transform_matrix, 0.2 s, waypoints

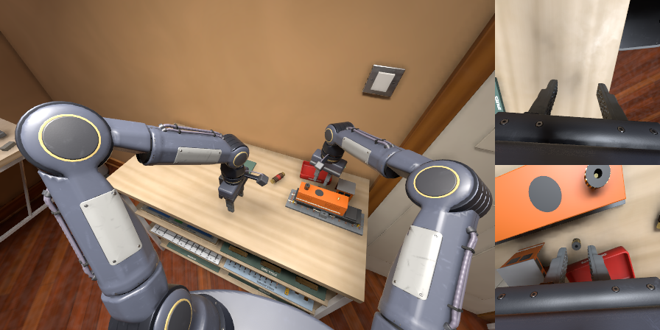R 609 -133 76, -1 0 -100, 40 92 0, 29. L 410 151 116, 0 0 -100, -98 19 0, 57. Base. Camera 52 20 683, 67 17 -72, 25 -97 0
right matrix: -0.918 0.396 -0.007 0.609 0.396 0.918 0.000 -0.133 0.006 -0.002 -1.000 0.076; gripper: 0.029
left matrix: -0.188 -0.982 0.001 0.410 -0.982 0.188 -0.001 0.151 0.001 -0.001 -1.000 0.116; gripper: 0.057
base: 0.000 0.000 0.000

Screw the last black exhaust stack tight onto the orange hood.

right matrix: -0.976 0.216 0.001 0.616 0.216 0.976 0.002 -0.139 -0.001 0.003 -1.000 0.050
left matrix: -0.188 -0.982 0.000 0.410 -0.982 0.188 0.000 0.151 0.000 0.000 -1.000 0.116
